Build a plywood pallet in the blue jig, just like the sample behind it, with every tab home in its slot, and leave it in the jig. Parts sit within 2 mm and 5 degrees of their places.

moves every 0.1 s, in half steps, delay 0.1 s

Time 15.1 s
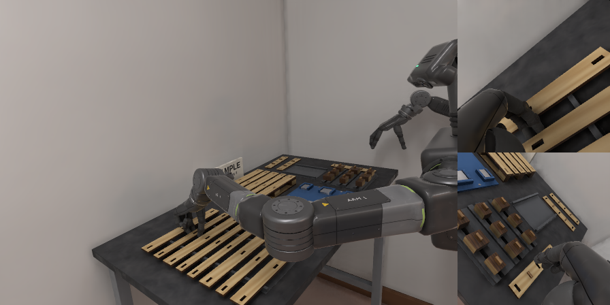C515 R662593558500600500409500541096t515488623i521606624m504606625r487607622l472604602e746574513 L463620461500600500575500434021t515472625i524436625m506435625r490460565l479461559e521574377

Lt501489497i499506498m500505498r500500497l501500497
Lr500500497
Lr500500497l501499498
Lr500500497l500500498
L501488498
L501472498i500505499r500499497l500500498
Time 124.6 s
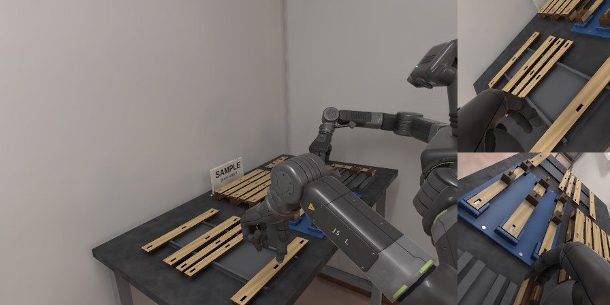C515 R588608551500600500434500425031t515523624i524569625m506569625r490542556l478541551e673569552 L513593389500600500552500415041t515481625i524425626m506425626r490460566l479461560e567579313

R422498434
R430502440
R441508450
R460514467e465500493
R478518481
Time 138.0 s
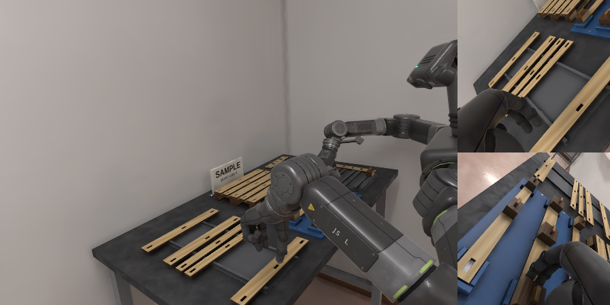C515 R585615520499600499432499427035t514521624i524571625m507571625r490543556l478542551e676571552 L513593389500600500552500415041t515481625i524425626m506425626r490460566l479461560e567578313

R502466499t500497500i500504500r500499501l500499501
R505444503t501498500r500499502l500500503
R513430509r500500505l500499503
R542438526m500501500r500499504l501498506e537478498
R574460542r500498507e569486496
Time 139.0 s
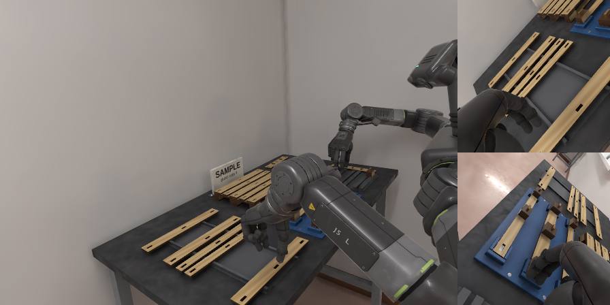C515 R610602535498600500433499426043t515518624i524575625m507576625r490540566l478540559e702568548 L513593389500600500552500415041t515481625i524425626m506425626r490460566l479461560e567578313

R602514561499498498500
R604514561
R599516558501498498500
R582520548
R562526537
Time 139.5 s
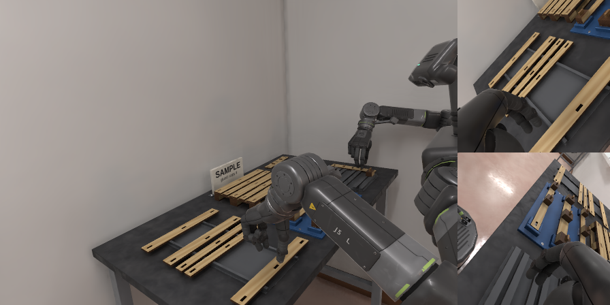C515 R635606549499600500434499425043t515518624i524575625m507576625r490540566l479539560e719569540 L513593389500600500552500415041t515481625i524425626m506425626r490460566l479461560e567578312

R537528523499498498500
R520526511
R505516505
hold
hold
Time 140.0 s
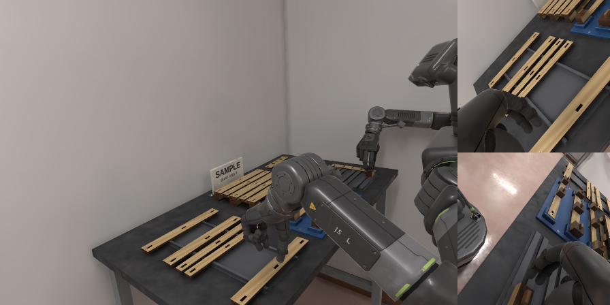C515 R642612553500600500434500425043t515518624i524575625m507576625r490540566l479539560e722570538 L513593389500600500552500415041t515481625i524425626m506425626r490460566l479461560e567578312

hold
hold
hold
R498500499
hold
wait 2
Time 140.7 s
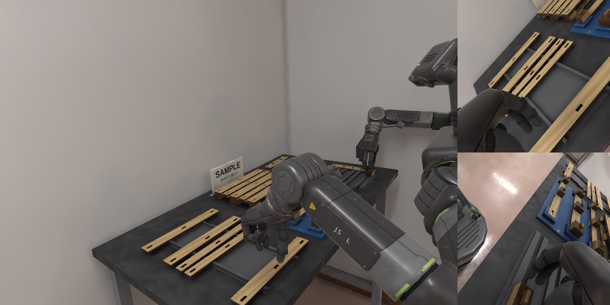C515 R642612553500600500434500425043t515518624i524575625m507576625r490540566l479539560e722570538 L513593389500600500552500415041t515481625i524425626m506425626r490460566l479461560e567578312

R498508499
R498518499
R498526499
R500526500
R500520500
R500512500
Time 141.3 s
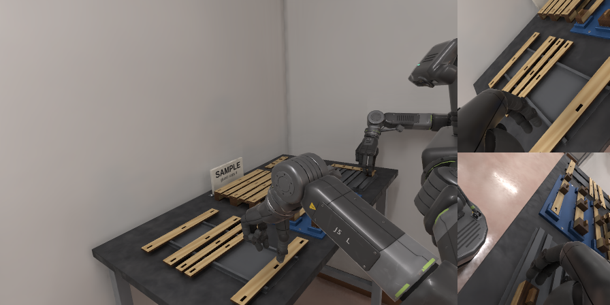C515 R641617553500600500434500425043t515518624i524575625m507576625r490540566l479539560e722570538 L513593389500600500552500415041t515481625i524425626m506425626r490460566l479461560e567578312

hold
hold
hold
Rt500505500i500496500m500496500
hold
Ri500496500m500496500
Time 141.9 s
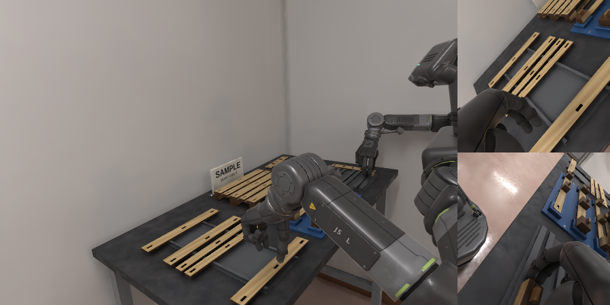C515 R641618553500600500434500425039t515519624i524574625m507574625r490540566l479539560e722570538 L513593389500600500552500415041t515481625i524425626m506425626r490460566l479461560e567578312

Rt500504500i500496500m500496500
Ri500496500m500496500
Rt500499500i500501500m500496500
Rt501506499i499498500m500498500l500500499
Rt501515497i499495499m499496498r500500497l500500497
Rt502522495i499491498m499493497l501500497
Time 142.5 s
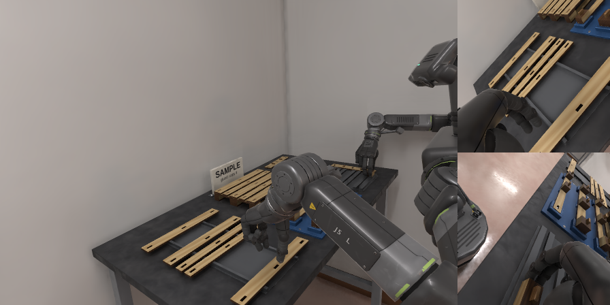C515 R641618553500600500434500425033t515522624i524570625m507570625r490540566l479539559e722570538 L513593389500600500552500415041t515481625i524425626m506425626r490460566l479461560e567578312

Rt501519495r500500497
Rt502519495i499489497m500490497r500500497l501501498
Rl501501498
Rr500500497l500500498
Rt501519495r500500497l500500498
hold
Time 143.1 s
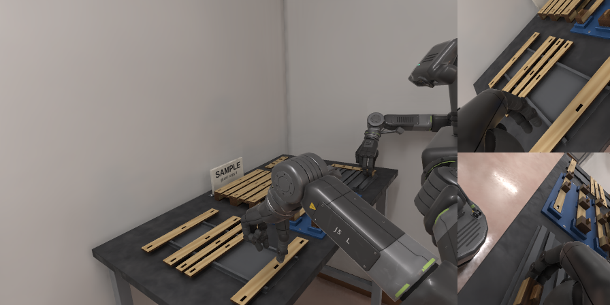C515 R641618553500600500434500425031t515524624i524570625m506570625r490540561l479540555e722570538 L513593389500600500552500415041t515481625i524425626m506425626r490460566l479461560e567578312

R501498502i499490498r500501497l500501498
R501484502
R498468499
R488452485t502519495r500501499l500501499
R472448466
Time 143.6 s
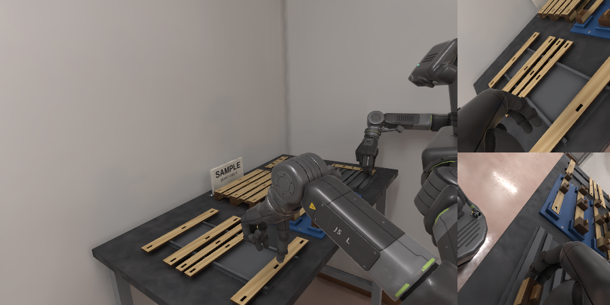C515 R641615553500600500434500425031t515524624i524570625m506570625r490541557l479541552e722570538 L513593389500600500552500415041t515481625i524425626m506425626r490460566l479461560e567578312

R451462441
R432482419r499501499l500501499
R421496410e461496525
R421500410
R421498408
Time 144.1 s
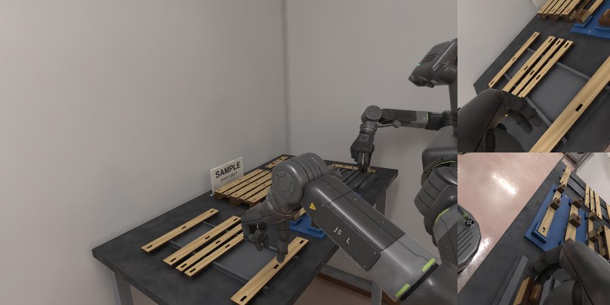C515 R627608536500600500434500425031t515524624i524570625m506570625r490542556l478542551e713569543 L513593389500600500552500415041t515481625i524425626m506425626r490460566l479461560e567579313

R421498408
R423500409
R426502410
R435506422
R449510441
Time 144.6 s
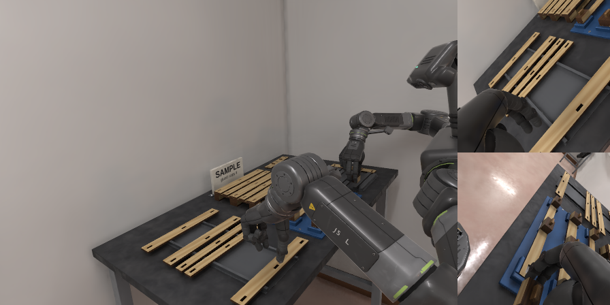C515 R607609513501600500434501425031t515524624i524570625m506570625r490542556l478542551e693569550 L513593389500600500552500415041t515481625i524425626m506425626r490460566l479461560e567579313

R467516463
R484518479
R496514493
hold
hold
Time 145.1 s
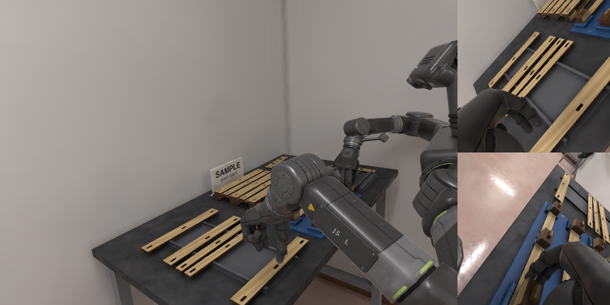C515 R601612506500600500434500425031t515524624i524570625m506570625r490542556l478542551e687570551 L513593389500600500552500415041t515481625i524425626m506425626r490460566l479461560e567579313

hold
hold
hold
R502498501
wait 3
R502504501499502502500
R503508503
R503510503
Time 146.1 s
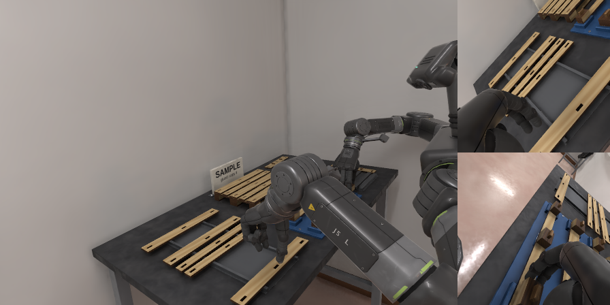C515 R601613506499600499434499425031t515524624i524570625m506570625r490542556l478542551e688571551 L513593389500600500552500415041t515481625i524425626m506425626r490460566l479461560e567579313

R501508502
R501508502
R500508500
R501508502e502496499
R502508499
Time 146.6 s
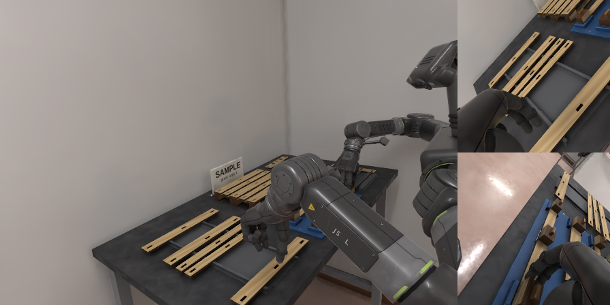C515 R601615506499600499434499425031t515524624i524570625m506570625r490542556l478542551e689571551 L513593389500600500552500415041t515481625i524425626m506425626r490460566l479461560e567579313

R502504501
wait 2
Rt501510498i499495499m500495499
Rt499500500i500499500m500499500
R502498499t500499500i500501500m500501500
Rt500499500i500502500m500502500
R501496502t500498500i500502500m500502500
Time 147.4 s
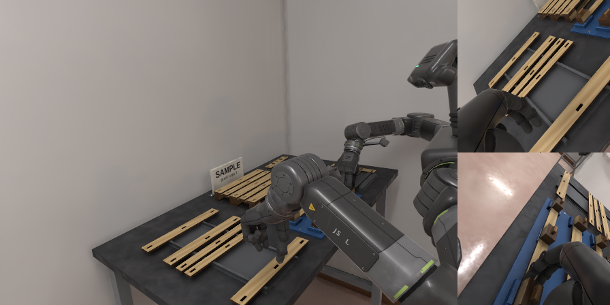C515 R601616506499600499434499425034t514522624i524571625m507571625r490542556l478542551e689571551 L513593389500600500552500415041t515481625i524425626m506425626r490460566l479461560e567578313

R501494502t500498500i500503500m500503500
R500482500t500496500i500503500m500503500
R502468499i500503500r500499502l500499501
R502454499t501498500r500498506l501498505
R502448501l501497505
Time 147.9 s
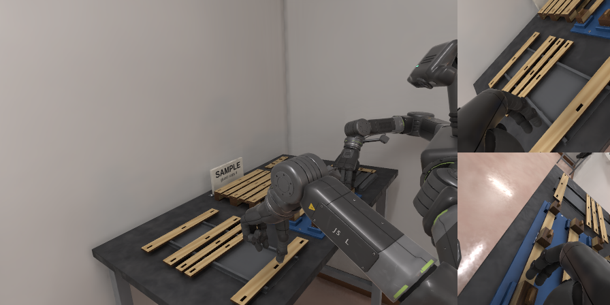C515 R601610506499600499434499425042t514518624i524575625m507575625r490541558l478541552e688569551 L513593389500600500552500415041t515481625i524425626m506425626r490460566l479461560e567578313

R501446502l500499504
R502452501r500500502l500500503
R502462501r500500502l500500503
R502474499l501500502
R501486502r500500502
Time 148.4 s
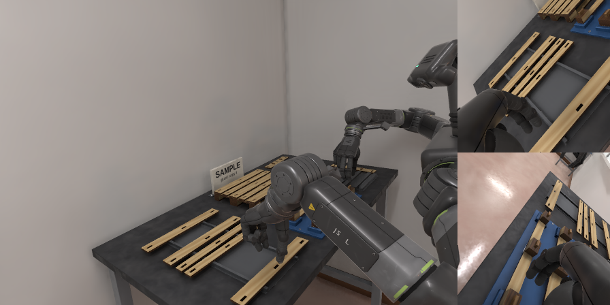C515 R601600506499600499434499425042t515518624i524576625m507575625r490540563l478540558e688566551 L513593389500600500552500415041t515481625i524425626m506425626r490460566l479461560e567578313

Rr500500502l501500501
hold
Rr500500502
Rl500499501
R502498499 B504501500
B515504500
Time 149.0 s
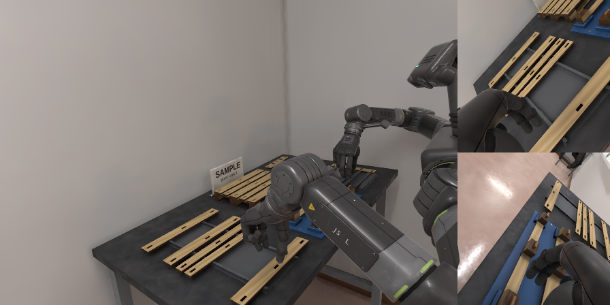C515 R601599506499600499434499425042t515518624i524576625m507575625r490540566l479539560e687566551 L513593389500600500552500415041t515481625i524425626m506425626r490460566l479461560e567578313

B531508500
B544512500
B552514500
B552514500
B546513500
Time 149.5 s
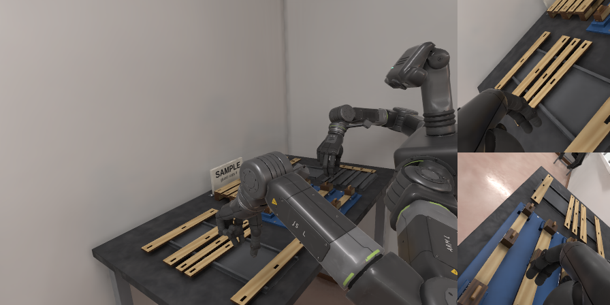C515 R582600516499600499434499425042t515518624i524576625m507575625r490540566l479539560e666566561 L494594398500600500552500415041t515481625i524425626m506425626r490460566l479461560e546578323

B533509500
B516504500
hold
hold
hold
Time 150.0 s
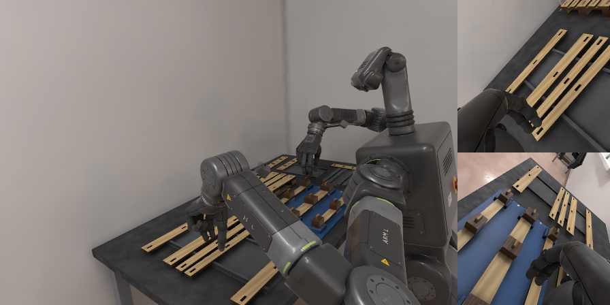C515 R572599520499600499434499425042t515518624i524576625m507575625r490540566l479539560e659565565 L484593403500600500552500415041t515481625i524425626m506425626r490460566l479461560e539579327

hold
hold
hold
hold
hold
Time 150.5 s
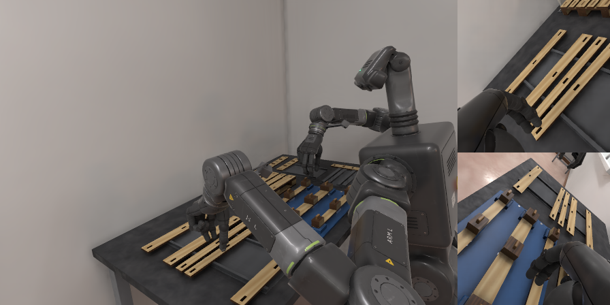C515 R572599521499600499434499425042t515518624i524576625m507575625r490540566l479539560e658566565 L484593403500600500552500415041t515481625i524425626m506425626r490460566l479461560e538578327

hold
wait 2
Rt500498501i499503501m500499499
Rt500491502i498511502m499486492
Rt500480501i495521501m498472474
Rt500474499i495525498m499471462
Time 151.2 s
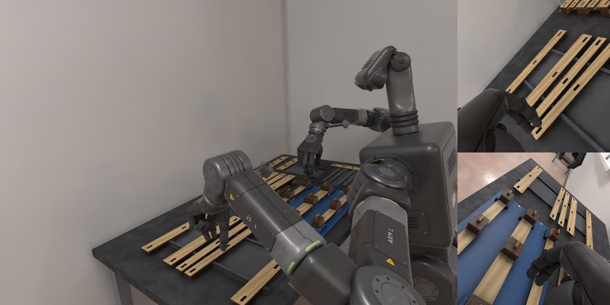C515 R572599521499600499434499425047t515513626i523583627m506567621r490540566l479539560e658566565 L484593403500600500552500415041t515481625i524425626m506425626r490460566l479461560e538578327

Rt500478497i494519496m499484463
Ri497510497m501494477
Ri496503499m501499488
Ri498501500m501499494
Rt500501500i498499500
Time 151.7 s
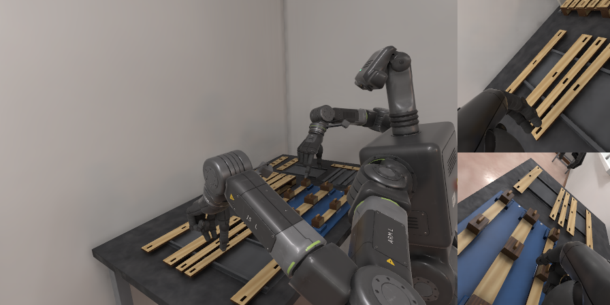C515 R572599521499600499434499425071t515488623i516605624m506543577r490540566l479539560e658566565 L484593403500600500552500415041t515481625i524425626m506425626r490460566l479461560e538578327

R514500513t500506502i500494502m500500498
R531504529t500512501i500489501
R552510552t500514501i500488501
R568516568500502500500t500512498i500490497
R577516578t500509494i500490490
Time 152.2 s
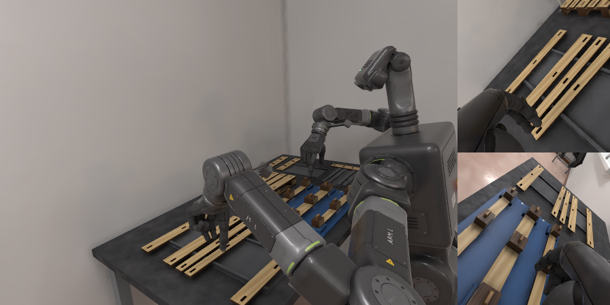C515 R579601527499600499434499425052t515501625i515592626m506543574r490540566l479539560e670568563 L484593403500600500552500415041t515481625i524425626m506425626r490460566l479461560e538578327

R580518582t500510487i501488483
R580518580t501510484i501490485
R578518580501502498500t500507489i500497492
R578518580t500505493i500497497
R578518580t499501500i500499500r500500499l500500499
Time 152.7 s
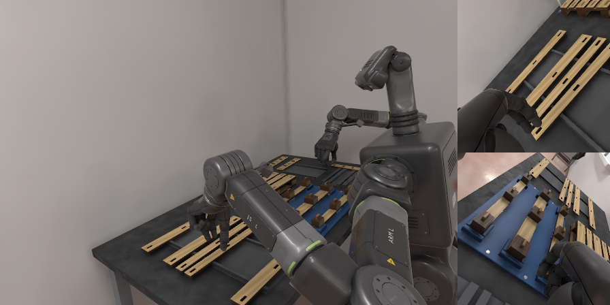C515 R599605547499600500432499426030t516515608i516578608m506543574r490540566l479539560e689570555 L484593403500600500552500415041t515481625i524425626m506425626r490460566l479461560e538578327

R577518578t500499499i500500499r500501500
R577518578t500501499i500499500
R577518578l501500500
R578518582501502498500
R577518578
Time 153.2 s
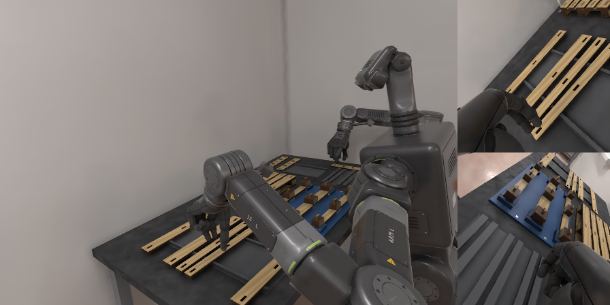C515 R618610567499600500432499427027t516517606i516576608m506543574r490541566l479539559e698570549 L484593403500600500552500415041t515481625i524425626m506425626r490460566l479461560e538578327

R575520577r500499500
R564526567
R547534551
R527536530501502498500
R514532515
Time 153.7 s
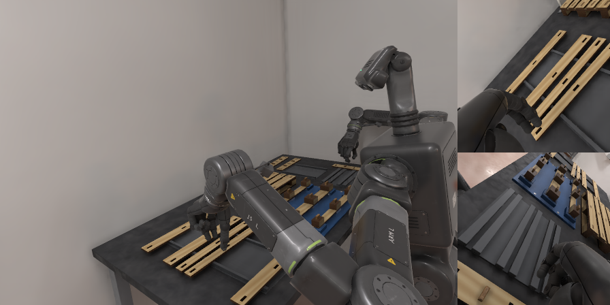C515 R634617583500600500431499427027t516518606i516576608m506543574r490540566l479539559e699570548 L484593403500600500552500415041t515481625i524425626m506425626r490460566l479461560e538578327

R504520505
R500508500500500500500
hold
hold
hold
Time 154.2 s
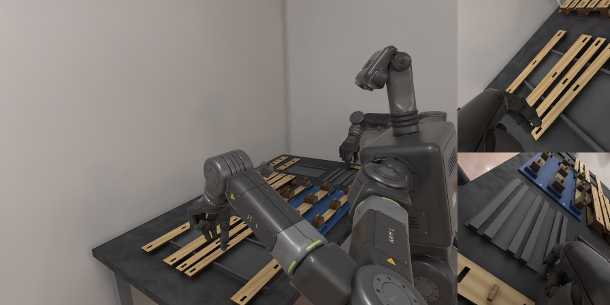C515 R635621584500600500431500428027t516518606i516576608m506543574r490540566l479539559e699570548 L484593403500600500552500415041t515481625i524425626m506425626r490460566l479461560e538578327

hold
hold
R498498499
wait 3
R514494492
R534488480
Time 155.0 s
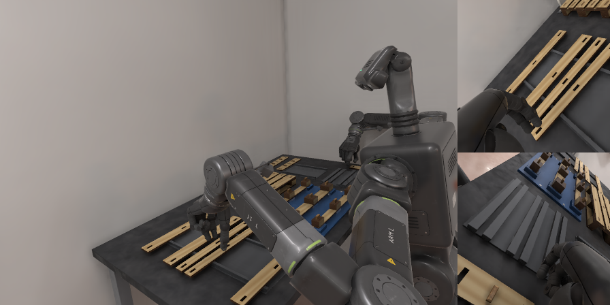C515 R636620584500600500431500428027t516518606i516576608m506543574r490540566l479539559e700570547 L484593403500600500552500415041t515481625i524425626m506425626r490460566l479461560e538578327

R557484466
R571486456
R568494459
R555504466
R534512480
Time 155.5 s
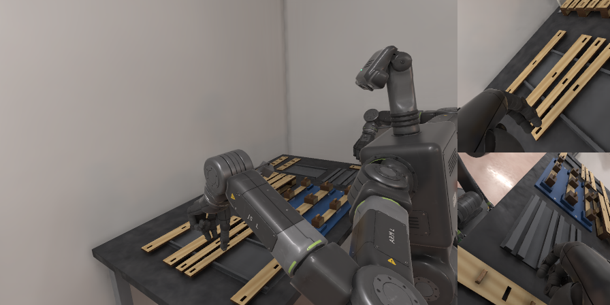C515 R651618575500600500431500428027t516518606i516576608m506543574r490540566l479539559e711565535 L485593403500600500552500415041t515481625i524425626m506425626r490460566l479461560e538578327

R518516491
hold
R500504500
hold
hold
R500508500
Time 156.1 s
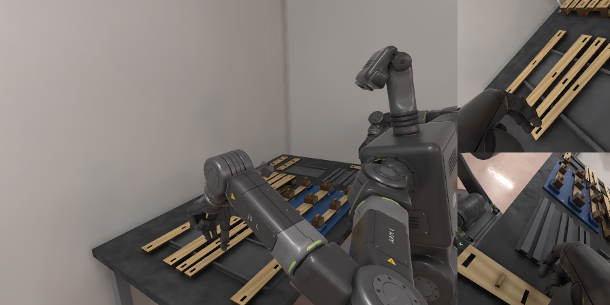C515 R653621573500600500431500428027t516518606i516576608m506543574r490540566l479539559e713564534 L484593403500600500552500415041t515481625i524425626m506425626r490460566l479461560e538578327

R500518500500498500500
R500524500
R501524502
R501520502
R498514501
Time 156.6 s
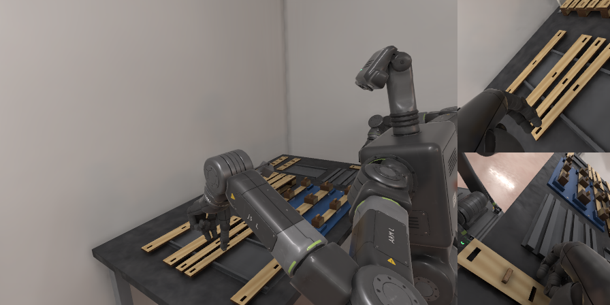C515 R654626573500600500431500427027t516518606i516576608m506543574r490540566l479539559e712565534 L484593403500600500552500415041t515481625i524425626m506425626r490460566l479461560e538578327

hold
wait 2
Rt501505500i500496501
hold
Ri501495500
R501504502i500495500
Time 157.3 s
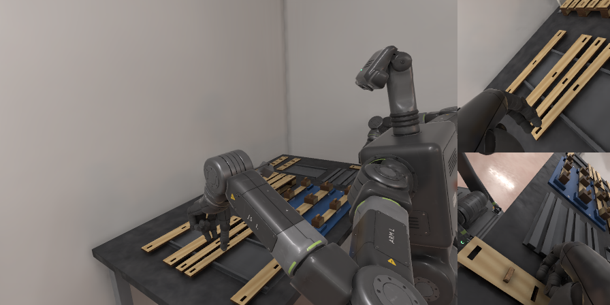C515 R653626573500600500431500427021t516522606i517572607m506543574r490540566l479539559e712565534 L484593403500600500552500415041t515481625i524425626m506425626r490460566l479461560e538578327

Rt500501500
Rt500498500i500499500
Rt500501500i500498500m500500498r500501498l500501498
Rt500504499i501496499m500500497r500500497l500500497
Rm500500497
Rt501506499i501494499m500500497r500500497l501500497
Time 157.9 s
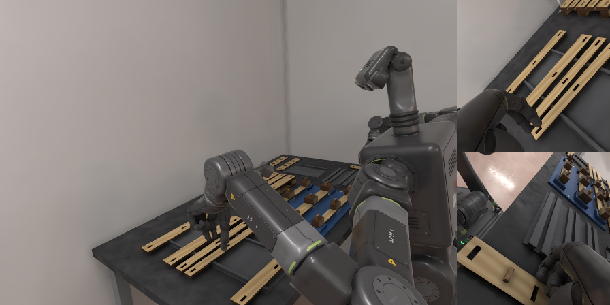C515 R653626573500600500431500427019t517522606i517570607m506543573r490540565l479539558e712565534 L484593403500600500552500415041t515481625i524425626m506425626r490460566l479461560e538578327

Ri501493499m500500497r500500497
Rm500500497l501501498
Rm500500497r500500497l500500498
R500500500
R500488500m501500497r500501497l500500498
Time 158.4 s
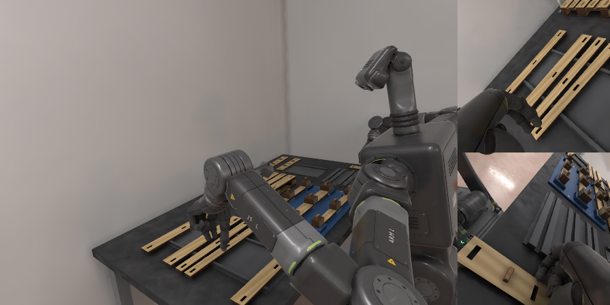C515 R653626573500600500431500427018t517523607i517569607m506543568r490540560l479540554e712565534 L484593403500600500552500415041t515481625i524425626m506425626r490460566l479461560e538578327

R498472499
R488452493t500506498m500500497r500501498l500501498
R474446480
R448454462
R427468445m500501499r500501499l500501499e494510508
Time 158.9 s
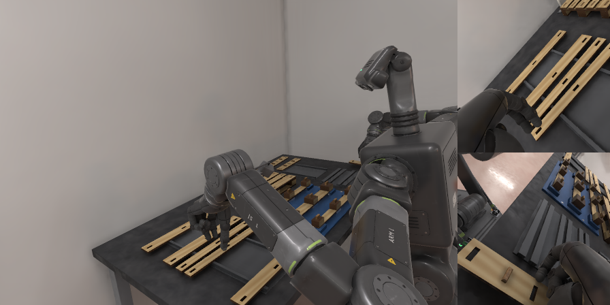C515 R651619572500600500431500427018t517523607i517569608m506543564r490541558l479540552e713564533 L485593403500600500552500415041t515481625i524425626m506425626r490460566l479461560e538578327

R415480438499498498500
R412484435
R412486435m500501499r499501499l500501500
R414486434498500501500
R414488434496498501500
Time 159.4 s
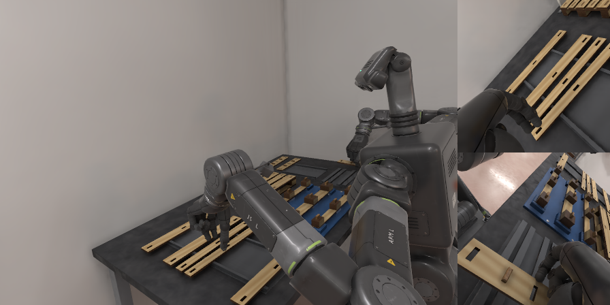C515 R629613555501600500432501427019t517523607i517569608m506545563r490542556l478542551e708566539 L484593403500600500552500415041t515481625i524425626m506425626r490460566l479461560e538579327

R414486434
R414486436
R414486436
R412486435500498500500
R414486436e422514555
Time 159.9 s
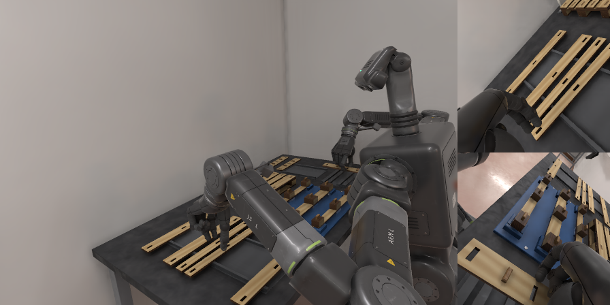C515 R608610538501600499433500426019t517523607i517569608m506545563r490542556l478542551e694571551 L484593403500600500552500415041t515481625i524425626m506425626r490460566l479461560e538579327

R414486434
R417486438498500501500
R429494445
R445502457
R466510474
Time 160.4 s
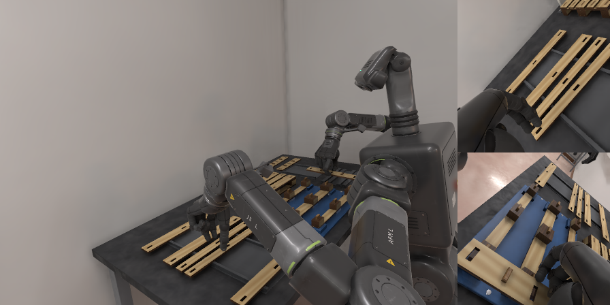C515 R588607523502600499434501425019t517523607i517569608m506545563r490542556l478542551e672573562 L484593403500600500552500415041t515481625i524425626m506425626r490460566l479461560e538578327

R482514486
R495512495
hold
hold
hold
